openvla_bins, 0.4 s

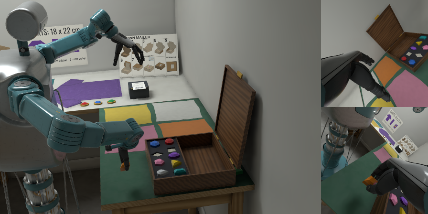R -135 222 1462, 5 91 41, -28 -38 88, 25, tips 15 27 125, 21 67 126, 4 67 125. L -145 -198 1692, 5 91 41, -100 4 2, 96, tips 15 12 123, 21 -106 124, 4 -106 125. Base. Camera 899, -5 -91 -41

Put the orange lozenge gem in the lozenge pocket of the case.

156 111 155 129 168 146 25 128 128 128 128 128 128 128 128 128 128 128 128 128 128 128 255 128 128 128 128 128 128 128 128 128 128 128 128
